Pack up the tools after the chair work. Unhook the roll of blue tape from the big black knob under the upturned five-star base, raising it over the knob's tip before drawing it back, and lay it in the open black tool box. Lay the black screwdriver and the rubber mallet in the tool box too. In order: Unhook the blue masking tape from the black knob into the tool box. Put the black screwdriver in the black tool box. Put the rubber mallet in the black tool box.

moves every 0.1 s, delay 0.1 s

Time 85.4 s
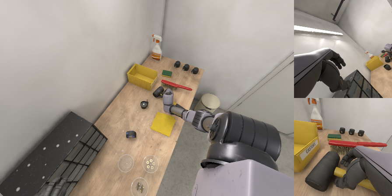C556 R538724408467588533567498574046t515516625i523577625m505577625r489540566l473538559e572643311 L427635246497564577486576436043t515482624i523424625m505424625r489460566l473462559e485652152 E437557

hold
R499500496t500504500i500497500m500497500
R498500493t500507500i499494500m500493500
R498500493t500510500i499491500m500490500
Rt500511500i499489500m500489500
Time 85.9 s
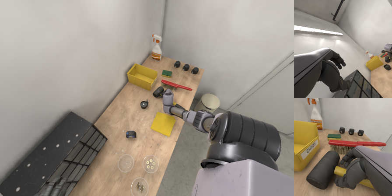C556 R538724407466588533568498574040t515519625i523575625m505574625r489540566l473538559e573644311 L427635246497564577486576436043t515482624i523424625m505424625r489460566l473462559e485652152 E437557

Rt500512500i499489500m500489500
Rt500511500i499489500
Rt500499500i500495500m500494500
Rt500507498i500496499m500497499r500500499
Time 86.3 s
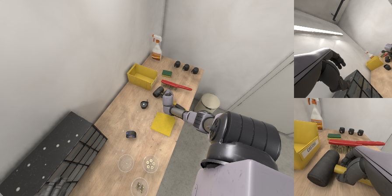C556 R538724406466588533568498574017t515530625i522563626m505561626r489540566l473538559e573644310 L427635246497564577486576436043t515482624i523424625m505424625r489460566l473462559e485652152 E437557

Rt502519493i499491496m500493496r500500497l500500498
Rt503531487i499486494m500489493
Rt504533485i499484493m500488493r500500497l500500497
Ri499483493r500500497
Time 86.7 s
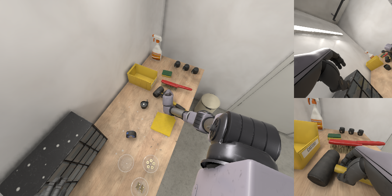C556 R538724406466588533568498574013t515532624i522563625m505558624r489540564l473538558e573644310 L427635246497564577486576436043t515482624i523424625m505424625r489460566l473462559e485652152 E437557

Rt505529487i498481493m500487494r500500497l500500498
Rt505525490i499482494m500489495r500500497l500500498
Rt504518493i499485495m500492496r500500497l500500498
Rt504519493l500500498
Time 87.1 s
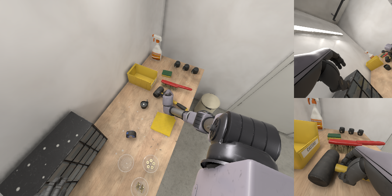C556 R538724406466588533568498574010t514535623i522563625m505557624r489540561l473538555e573644310 L427635246497564577486576436043t515482624i523424625m505424625r489460566l473462559e485652152 E437557

R500498502m500492496r500501497l500501498
R500497502t504520493l500501498
hold
Rm500493497r500501499l500501498
